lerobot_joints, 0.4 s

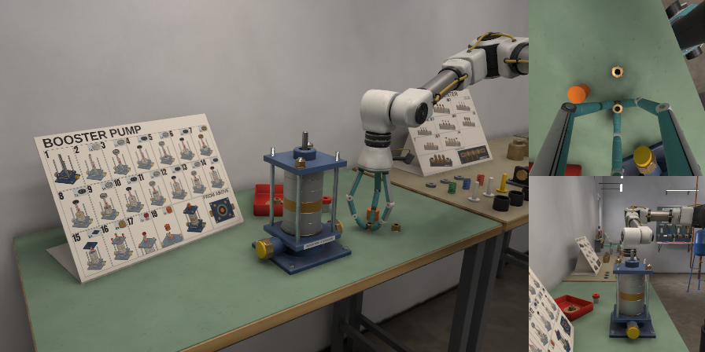R joints 98 26 -110 122 83 -72 -19, 467 -1 17, 0 0 -100, -43 90 0, 14, tips 0 -12 199, 12 7 199, -12 7 199. Torso joints 317. Camera -149 811 458, 75 -58 -31, -61 -79 1
{"j1.pos": 97.8, "j2.pos": 26.2, "j3.pos": -110.3, "j4.pos": 121.5, "j5.pos": 82.9, "j6.pos": -72.4, "j7.pos": -19.5, "grip.pos": 8, "thumb_x.pos": 0.0, "thumb_y.pos": -12.1, "thumb_z.pos": 198.6, "index_x.pos": 12.5, "index_y.pos": 7.2, "index_z.pos": 198.5, "middle_x.pos": -11.5, "middle_y.pos": 7.0, "middle_z.pos": 198.7, "t1.pos": 316.7}

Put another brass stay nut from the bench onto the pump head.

{"j1.pos": 104.0, "j2.pos": 26.3, "j3.pos": -104.9, "j4.pos": 122.1, "j5.pos": 92.6, "j6.pos": -76.6, "j7.pos": -37.2, "grip.pos": 0, "thumb_x.pos": 0.0, "thumb_y.pos": -1.7, "thumb_z.pos": 195.0, "index_x.pos": -1.1, "index_y.pos": -0.7, "index_z.pos": 193.0, "middle_x.pos": 3.2, "middle_y.pos": -2.6, "middle_z.pos": 192.1, "t1.pos": 318.3}
